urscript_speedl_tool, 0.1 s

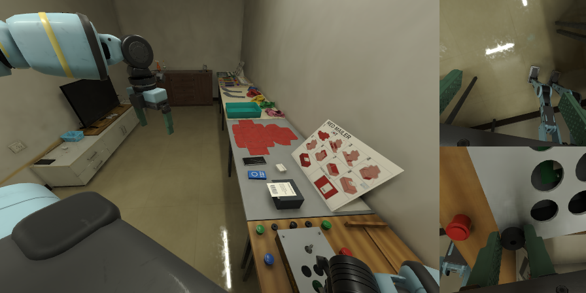R 253 573 15, 1 97 -25, 100 0 7, 26. L -211 234 434, 0 100 0, 89 0 -45, 110. Base. Camera 648, 0 59 81, 100 0 0

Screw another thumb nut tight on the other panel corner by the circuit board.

speedl(in_tool([0.000, 0.000, 0.000, 0.00, 0.00, 0.00]), a=5) # right
rq_move(165) # right
speedl(in_tool([0.000, 0.000, 0.000, 0.00, 0.00, 0.00]), a=5) # left
rq_move(0) # left
set_base([0.000, 0.000, 0.00])
